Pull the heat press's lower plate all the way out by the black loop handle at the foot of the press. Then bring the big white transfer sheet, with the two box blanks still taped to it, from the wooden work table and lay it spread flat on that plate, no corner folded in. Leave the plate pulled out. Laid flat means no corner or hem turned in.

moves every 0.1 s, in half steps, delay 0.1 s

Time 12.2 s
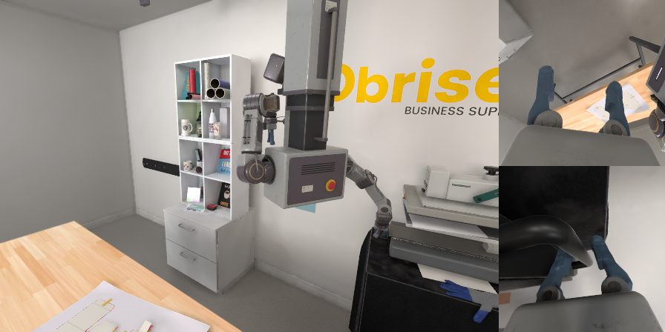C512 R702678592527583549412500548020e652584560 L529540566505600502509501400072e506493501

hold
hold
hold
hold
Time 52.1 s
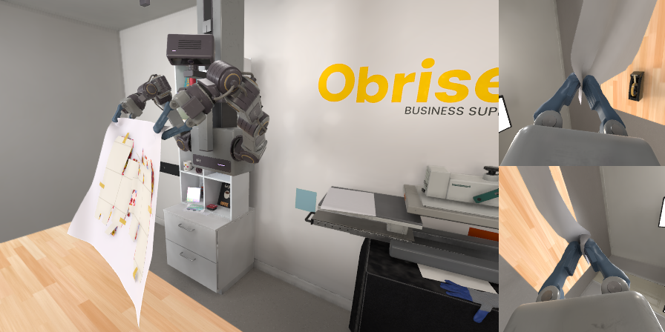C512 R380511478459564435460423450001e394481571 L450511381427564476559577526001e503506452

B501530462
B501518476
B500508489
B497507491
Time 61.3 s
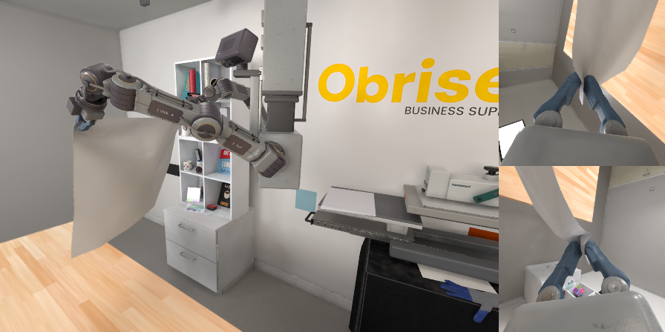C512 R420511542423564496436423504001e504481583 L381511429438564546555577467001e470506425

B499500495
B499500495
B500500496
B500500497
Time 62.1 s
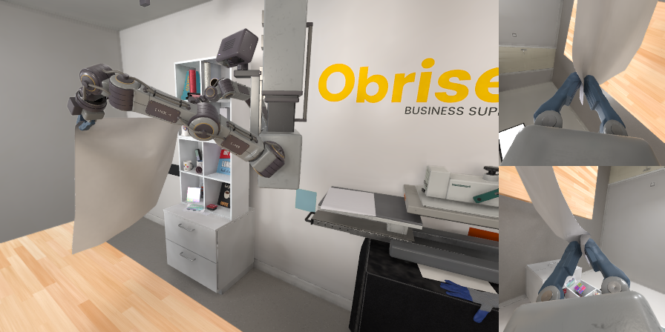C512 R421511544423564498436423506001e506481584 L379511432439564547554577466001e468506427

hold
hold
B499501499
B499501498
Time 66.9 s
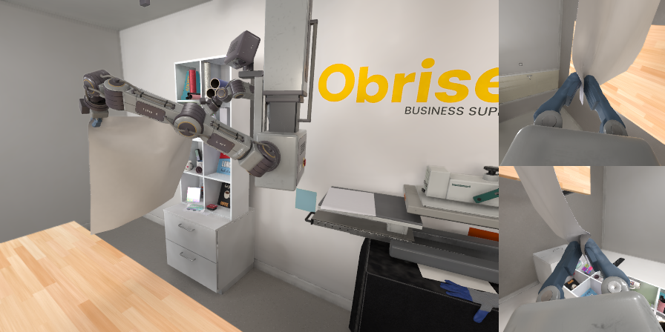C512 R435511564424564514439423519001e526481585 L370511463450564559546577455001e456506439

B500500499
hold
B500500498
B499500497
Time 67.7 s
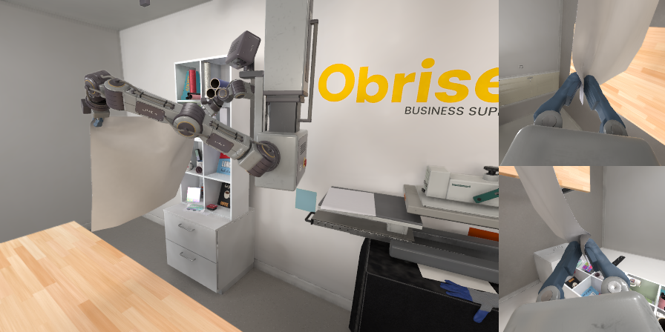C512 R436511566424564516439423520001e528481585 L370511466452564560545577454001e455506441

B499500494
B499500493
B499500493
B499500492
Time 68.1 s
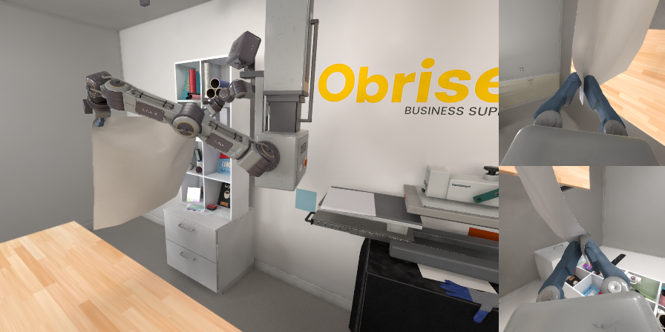C512 R438511568425564517440423521001e530481585 L370511470453564561544577453001e454506442

B499500492
B499500492
B499500492
B499499491
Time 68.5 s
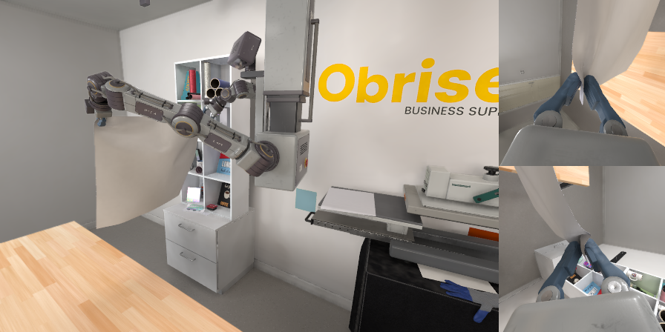C512 R440511570425564519440423523001e532481585 L369511473454564562543577452001e453506444

B498499491
B498500491
B499500491
B499500491
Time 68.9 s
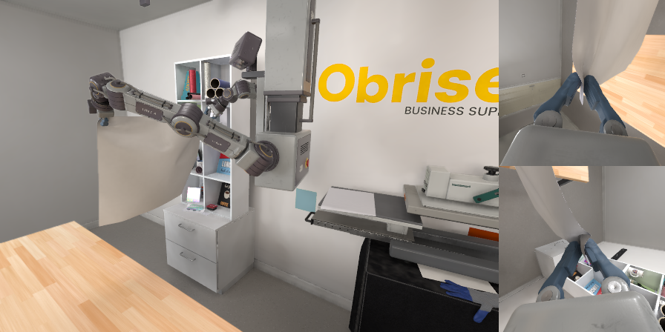C512 R442511573426564521441423525001e535481585 L369511478456564563541577451001e452506446

B499500491
B499500492
B499500492
B499500492
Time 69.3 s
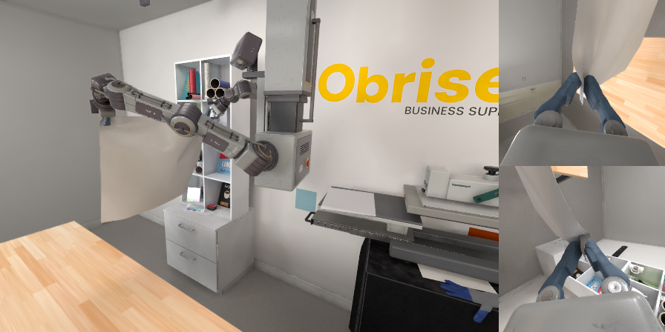C512 R444511575426564523442423526001e537481585 L369511482458564564540577450001e451506448

B499500492
B499500493
B499501493
B499501494
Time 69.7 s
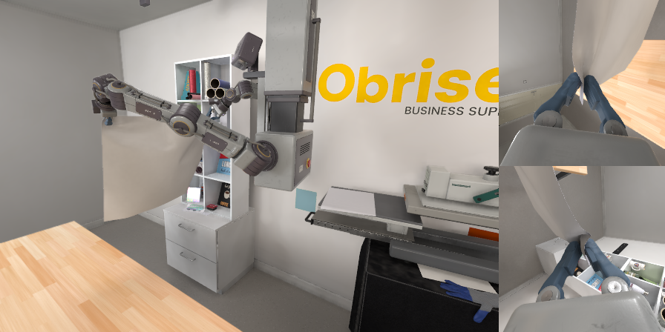C512 R446511577427564524442423527001e539481585 L369511486459564565539577449001e450506450

B499500494
B499500495
B499500495
B499500496
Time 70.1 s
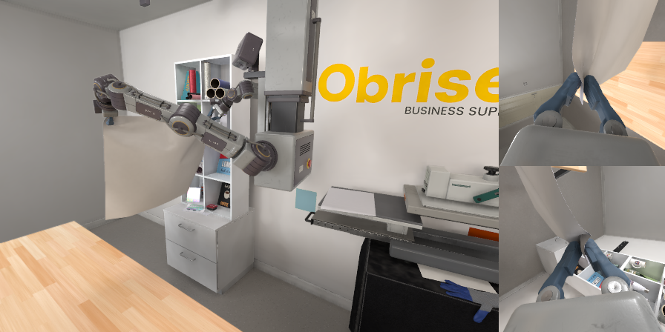C512 R448511578427564526443423528001e541481585 L368511489460564566538577448001e449506452

B500500497
B500500498
B500500498
hold
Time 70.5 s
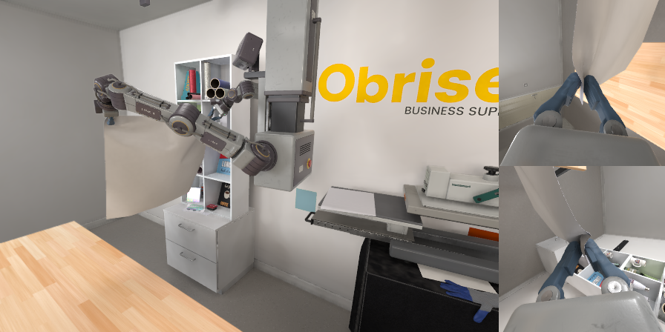C512 R449511579427564526443423529001e542481584 L368511490461564566538577448001e449506452

hold
hold
B500500499
B500500498
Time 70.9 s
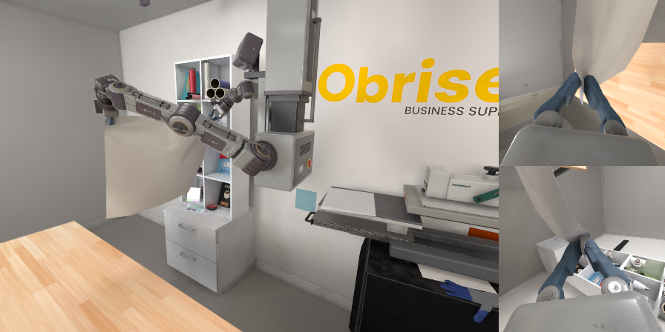C512 R449511579427564526443423529001e542481584 L368511490461564566538577448001e449506453

B499500497
B499500497
B499500496
B500500496
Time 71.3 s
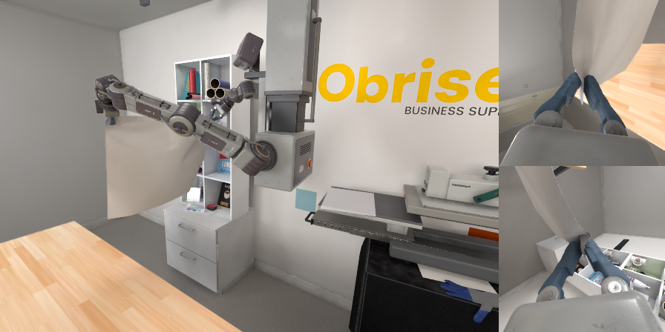C512 R450511580428564527443423529001e543481584 L369511492462564567537577448001e449506453

B500500495
B499500495
B499500494
B499500494
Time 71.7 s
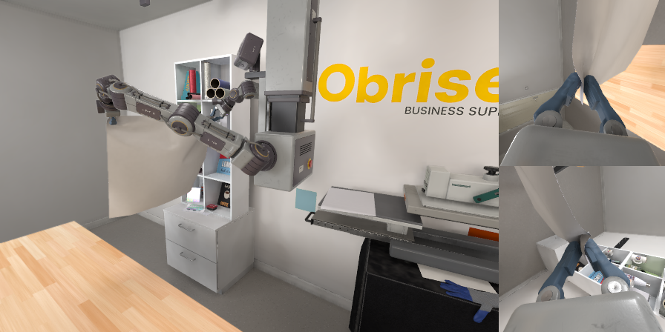C512 R451511581428564528444423530001e544481584 L369511494463564567536577447001e448506454

B499500493
B499500493
B499500492
B499500492
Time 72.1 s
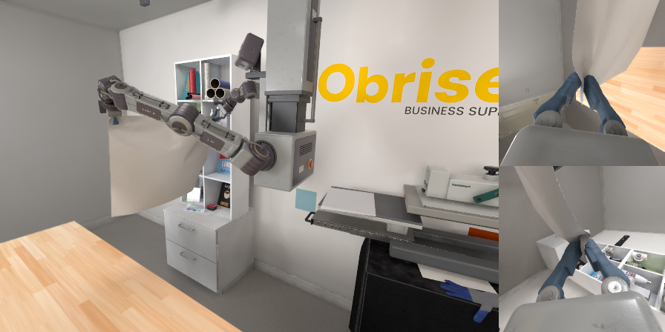C512 R453511582429564530444423531001e546481584 L369511497464564568535577446001e448506456

B499500492
B499501492
B499501491
B498500491
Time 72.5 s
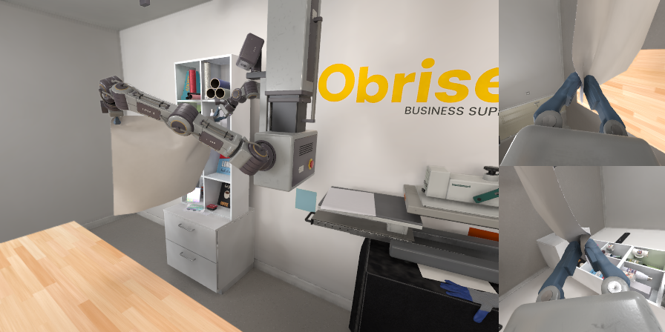C512 R455511584429564531445423533001e548481583 L369511501466564569534577446001e447506458

B498500491
B499500491
B499500491
B499500491
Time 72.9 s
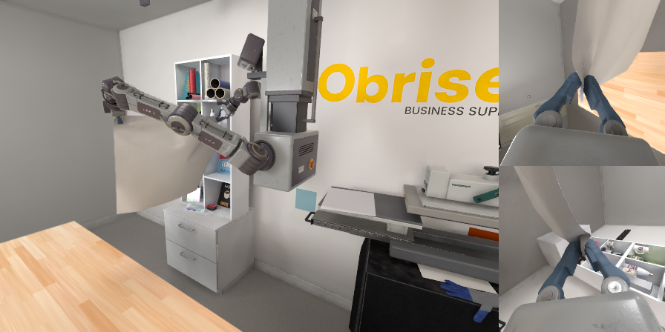C512 R458511586430564533446423534001e551481583 L369511506468564570532577445001e446506460

B499500491
B499500491
B499500492
B498500492
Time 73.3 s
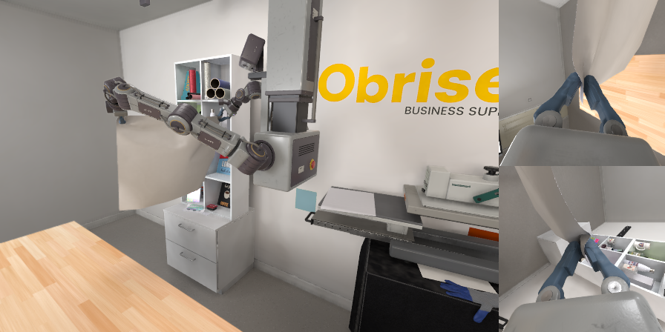C512 R461511588431564535447423536001e554481582 L370511510469564571531577444001e445506462

B498500492
B499500492
B499500493
B499500494
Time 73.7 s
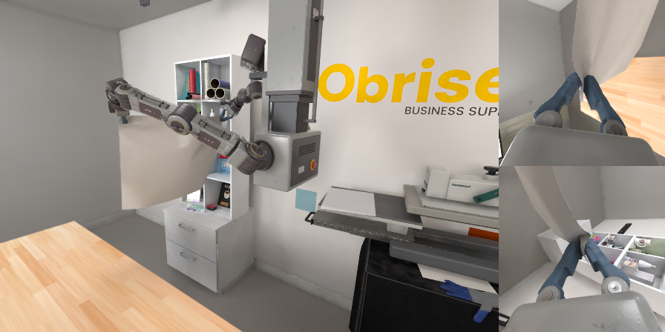C512 R463511590432564537448423537001e556481581 L370511513471564571530577443001e445506464

B499500494
B500500494
B500500495
B499500495
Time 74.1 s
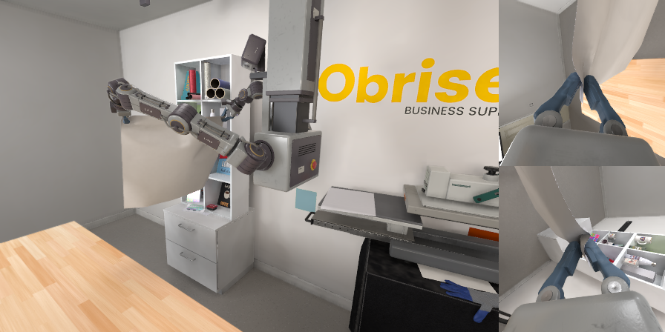C512 R465511591433564538449423538001e558481581 L371511517472564572528577443001e444506466

B499500496
B499500497
B500500497
hold
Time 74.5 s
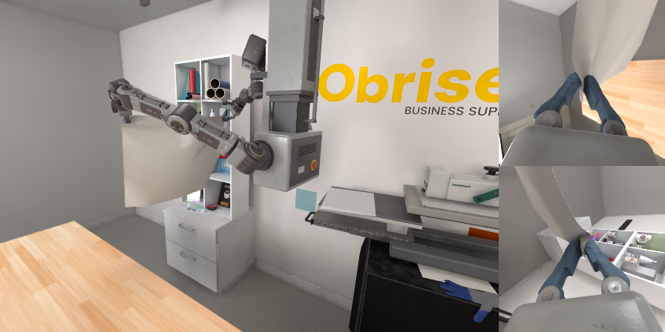C512 R466511592433564539449423539001e559481581 L371511518473564572528577442001e444506467

B500500499
hold
B500500499
hold
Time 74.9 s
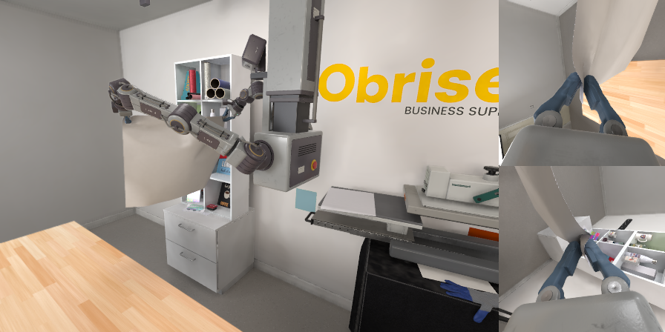C512 R466511592433564539449423539001e559481580 L371511519473564572528577442001e444506467

B500500499
B499500498
B499500497
B499500497
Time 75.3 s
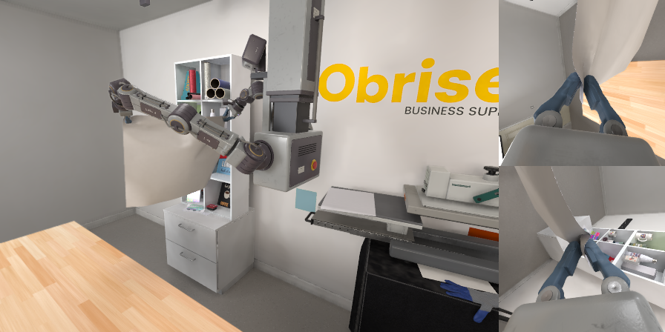C512 R467511592434564539449423539001e559481580 L371511520474564572527577442001e444506468

B500500496
B500500496
B499500495
B499500494
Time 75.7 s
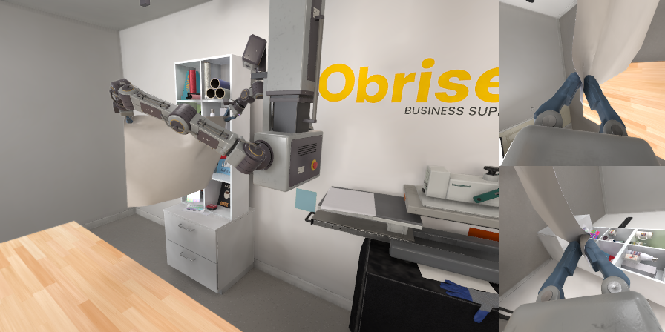C512 R468511593434564540450423539001e560481580 L372511521475564573527577442001e443506469

B499500494
B499500494
B499500493
B499500492
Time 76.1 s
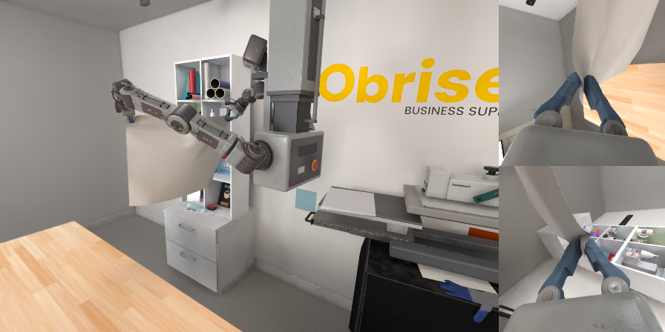C512 R470511594435564541451423540001e562481579 L373511525476564573526577441001e443506470

B499499492
B499499492
B499500492
B499500492
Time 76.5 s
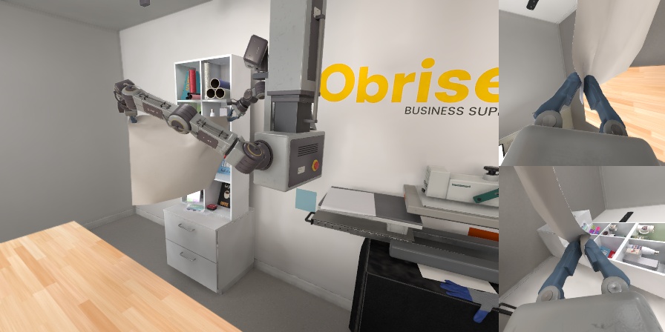C512 R473511596436564543452423542001e565481579 L374511529478564574524577441001e443506473

B498500491
B498500491
B499500491
B499500491
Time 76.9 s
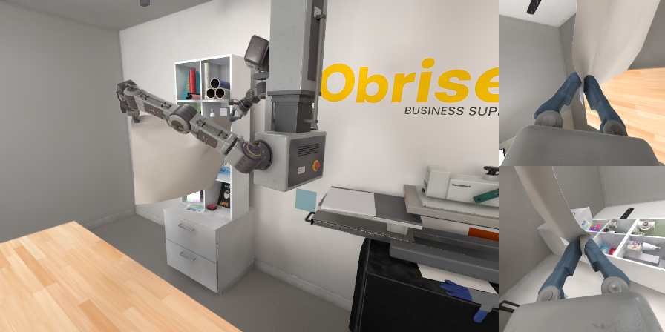C512 R476511597437564545453423543001e567481578 L375511533480564574523577440001e443506475

B499500491
B499500491
B499500491
B498500491
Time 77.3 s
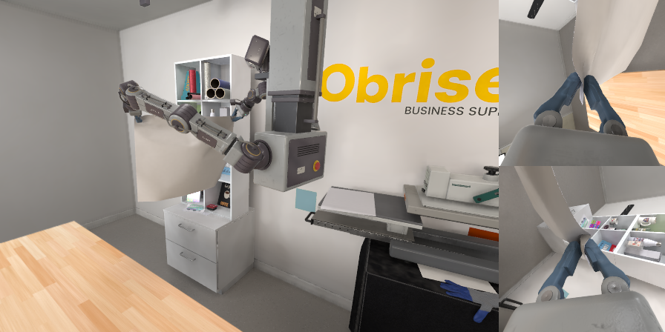C512 R479511599438564546454423544001e569481577 L376511537482564575521577439001e442506477

B498499492
B499499492
B499500492
B499500493
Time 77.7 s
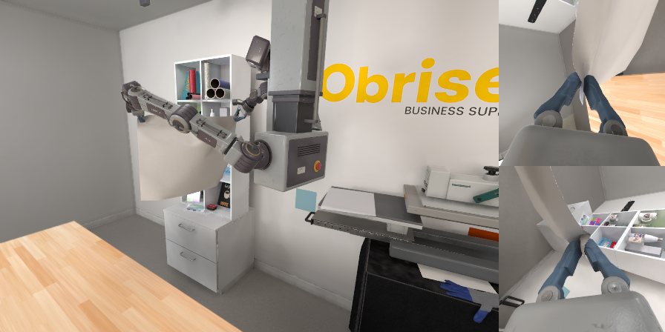C512 R482511600439564548455423545001e572481576 L378511541484564575519577439001e442506480

B499500494
B499500494
B499500494
B499500494
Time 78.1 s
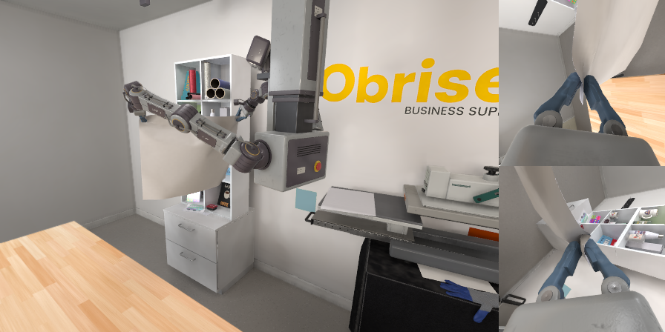C512 R484511601440564549456423546001e574481575 L379511544485564575518577438001e442506481

B499500495
B500500495
B500500496
B500500497
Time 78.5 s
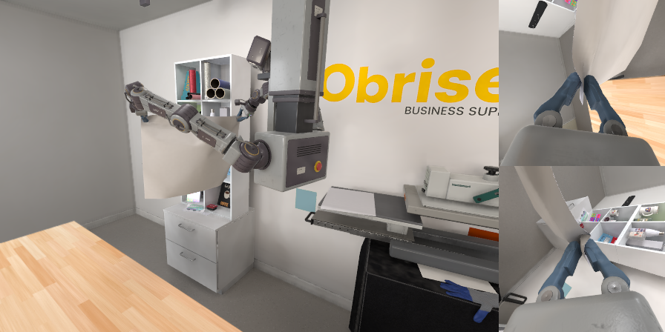C512 R486511602441564550457423547001e575481574 L379511546486564576517577438001e442506483

B499500498
B499500498
hold
hold
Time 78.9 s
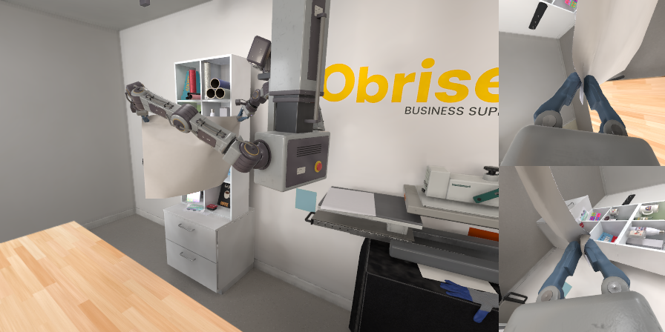C512 R487511602442564550457423547001e576481574 L380511547487564576517577438001e442506483

B500500499
B500499498
B500499496
B499500495
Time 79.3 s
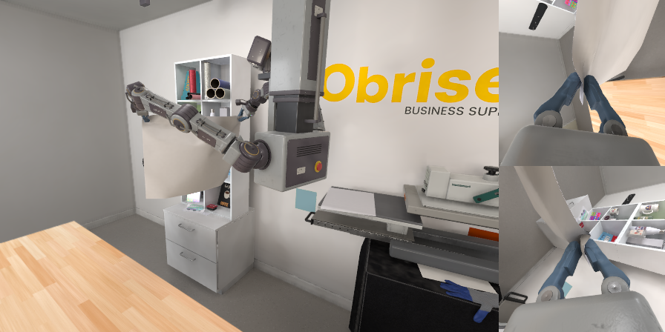C512 R487511602442564551457423547001e576481574 L380511548487564576517577438001e442506484

B499500494
B499500493
B499500492
B499500492
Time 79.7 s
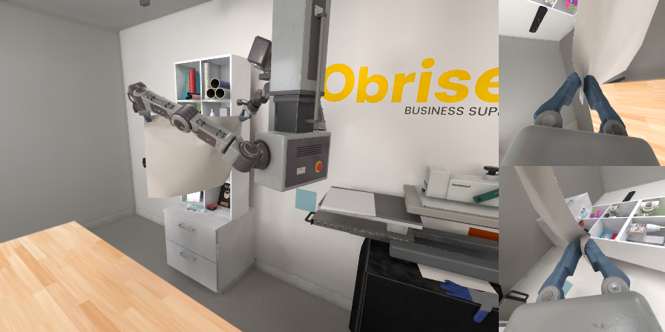C512 R489511603443564552458423548001e578481573 L382511551489564576515577438001e442506486

B499500492
B499500492
B499500493
B499500494
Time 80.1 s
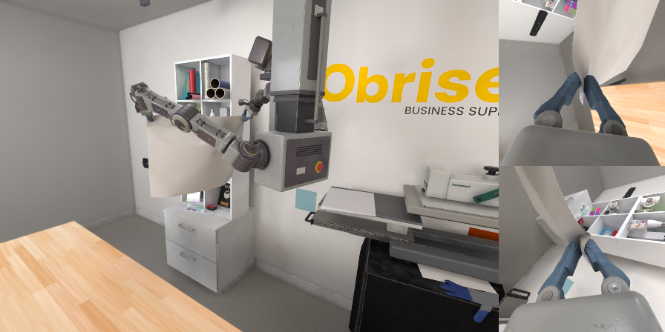C512 R492511604444564553459423549001e580481572 L383511555491564576514577437001e442506488

B499499495
B499499496
hold
hold
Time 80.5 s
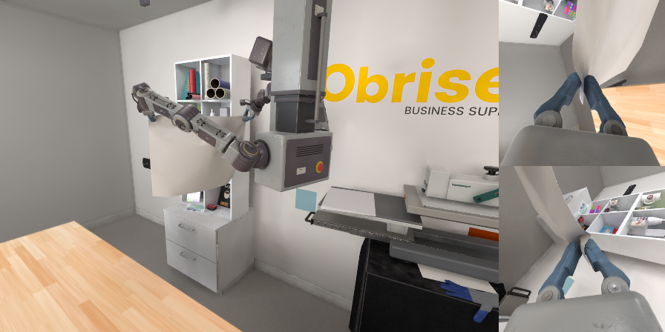C512 R494511605445564554460423550001e581481571 L384511557492564576513577437001e442506489

hold
B500500499
B500500498
B500500497
B500500496
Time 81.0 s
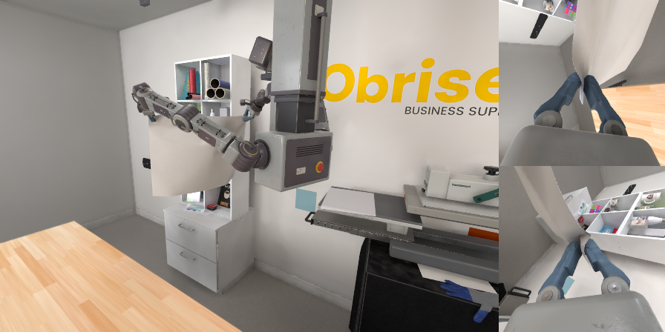C512 R494511605445564554460423550001e581481571 L384511557492564576513577437001e442506489

B499500496
B499500496
B499500495
B499499494
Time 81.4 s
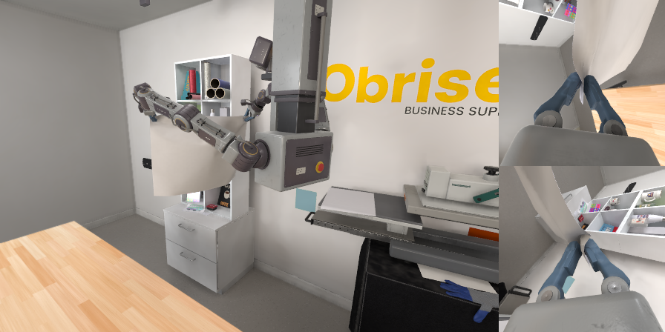C512 R496511605445564555461423550001e582481571 L385511559493564576512577437001e442506490

B499499494
B499500494
B499500493
B499500492
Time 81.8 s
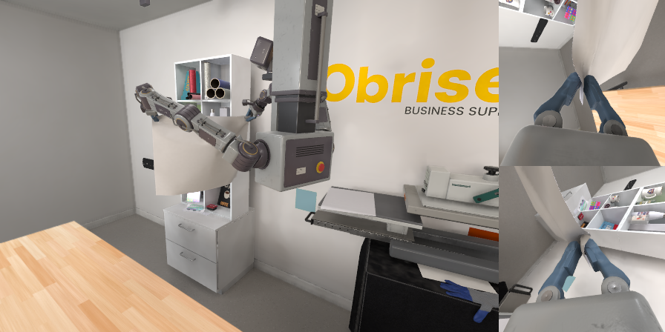C512 R498511606446564556462423551001e584481570 L387511561494564577511577437001e443506492

B499499492
B498499492
B498499492
B499500491
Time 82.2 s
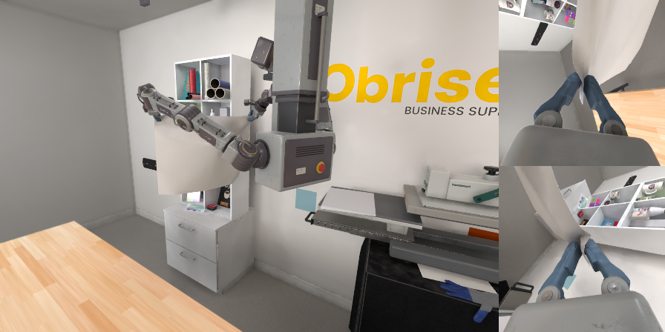C512 R501511607448564557463423552001e586481569 L389511565496564577509577437001e443506494

B499500491
B499500491
B498499491
B498499491
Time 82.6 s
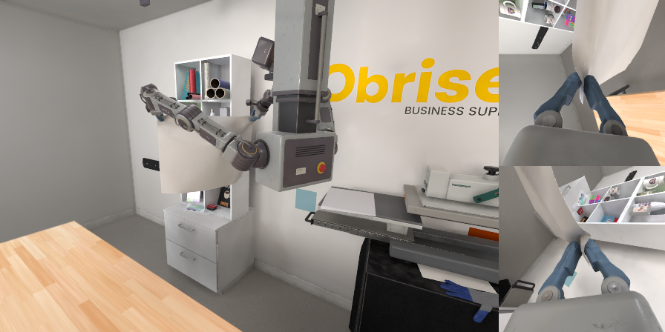C512 R504511607449564558464423553001e589481567 L391511569498564577508577436001e443506497

B498499491
B499500491
B499500492
B499499492
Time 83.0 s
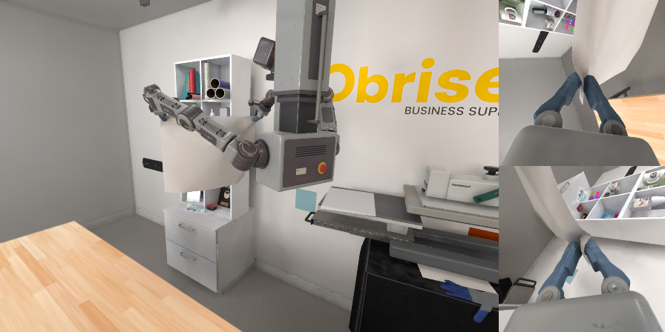C512 R508511608451564560466423554001e591481565 L394511573500564577506577436001e444506499

B499499492
B499499492
B498500492
B498500493
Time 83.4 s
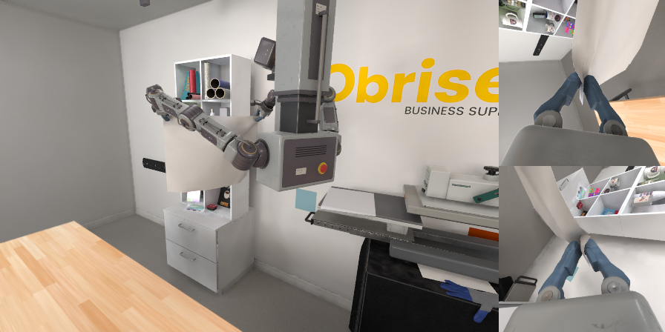C512 R511511609452564561467423555001e593481564 L396511576502564577504577436001e444506502

B499500493
B499499494
B499499494
B499499495
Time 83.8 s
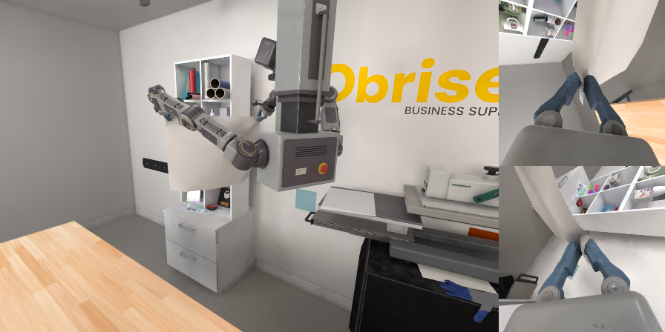C512 R514511609454564562468423555001e595481563 L398511579503564577503577436001e445506503

B499500495
B499500496
B500500497
B500500497
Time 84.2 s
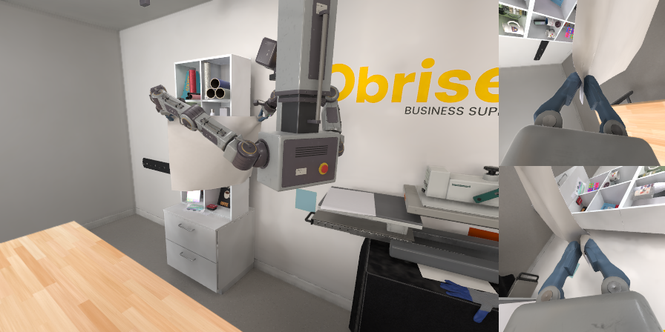C512 R516511609455564562469423556001e596481562 L399511581505564577502577436001e445506505

hold
B500500498
hold
hold
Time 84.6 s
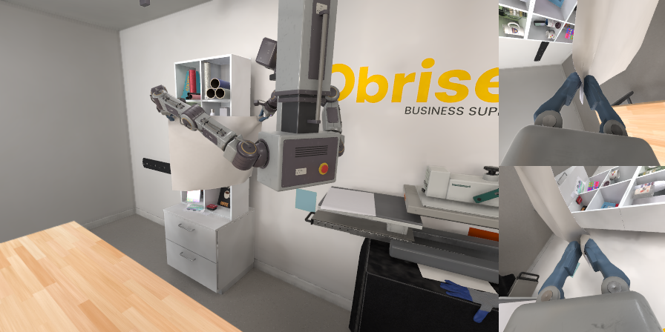C512 R516511610455564563469423556001e597481562 L400511582505564577502577436001e445506505

hold
B499499499
B499499498
B499500497
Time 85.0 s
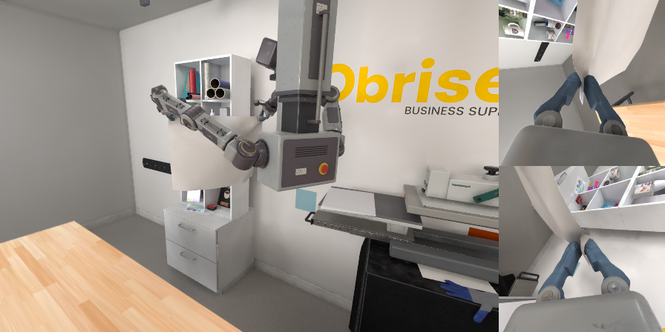C512 R517511610455564563470423556001e597481561 L401511582505564577502577436001e445506505

B500500497
B500500496
B499500495
B499500495
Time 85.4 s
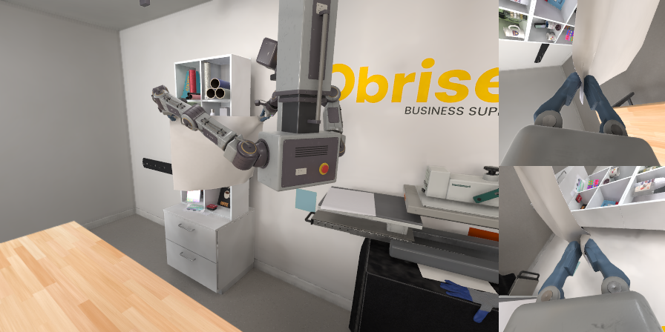C512 R518511610456564563470423556001e598481561 L402511584506564577501577436001e446506506

B499499495
B499499494
B499499493
B499500493
